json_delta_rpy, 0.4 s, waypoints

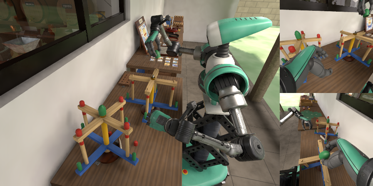R 414 12 419, -41 23 -88, 56 82 -5, 26, tips 15 27 124, 24 68 125, 6 68 125, -10 42 56, -22 42 51. L 332 408 250, -1 -65 -76, -94 28 -22, 46, tips 15 -16 124, 21 -78 125, 4 -77 125, -13 -78 121, -28 -80 109. Base. Camera 317 978 774, 17 -81 -56, -98 -22 2

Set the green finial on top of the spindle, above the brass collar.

{"right": {"position": {"x": -8.7, "y": 3.0, "z": -56.4}, "rotation": {"roll": -9.5, "pitch": -13.1, "yaw": -1.3}, "grip": 0.12, "thumb": {"thumb_x": 3.0, "thumb_y": 16.0, "thumb_z": -4.0}, "index": {"index_x": -1.4, "index_y": -9.2, "index_z": -2.1}, "middle": {"middle_x": -0.1, "middle_y": -7.3, "middle_z": -2.2}, "ring": {"ring_x": -0.2, "ring_y": 0.2, "ring_z": -0.2}, "little": {"little_x": 0.8, "little_y": -0.8, "little_z": 0.8}}, "left": {"position": {"x": 0.1, "y": 0.1, "z": 0.4}, "thumb": {"thumb_x": 0.1, "thumb_y": -0.2, "thumb_z": 0.0}, "middle": {"middle_x": 0.0, "middle_y": -0.1, "middle_z": 0.0}, "ring": {"ring_x": 0.0, "ring_y": 0.3, "ring_z": 0.0}, "little": {"little_x": 0.0, "little_y": -0.2, "little_z": 0.0}}, "base": {"forward": 0.2, "left": -0.2, "turn_left": 0.0}}
